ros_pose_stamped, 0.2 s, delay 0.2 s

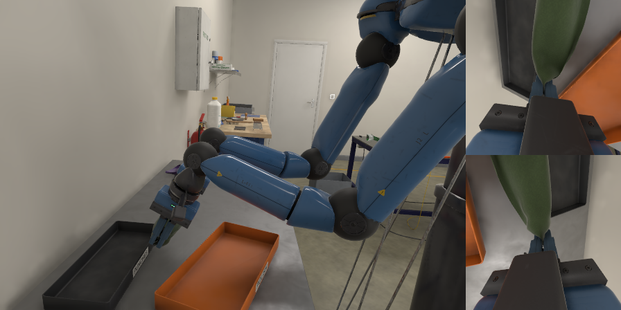R 627 -116 101, 43 -1 -90, 90 -2 43, 8. L 628 83 101, 43 -1 -90, -90 3 -43, 8. Base. Camera 439 691 469, 4 -97 -24, -100 -6 5
right_pose: {position: {x: 0.6266, y: -0.1160, z: 0.1011}, orientation: {x: 0.699, y: 0.681, z: 0.154, w: 0.156}}
right_gripper: {position: 0.0079}
left_pose: {position: {x: 0.6285, y: 0.0829, z: 0.1007}, orientation: {x: -0.680, y: 0.700, z: -0.158, w: 0.154}}
left_gripper: {position: 0.0080}
base: {forward: 0.0000, left: 0.0000, turn_left: 0.000}

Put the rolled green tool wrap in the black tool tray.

right_pose: {position: {x: 0.6833, y: -0.0725, z: 0.1021}, orientation: {x: 0.687, y: 0.668, z: 0.202, w: 0.202}}
right_gripper: {position: 0.0062}
left_pose: {position: {x: 0.6861, y: 0.1260, z: 0.1022}, orientation: {x: -0.668, y: 0.688, z: -0.202, w: 0.198}}
left_gripper: {position: 0.0060}
base: {forward: -0.0001, left: 0.0002, turn_left: 0.000}
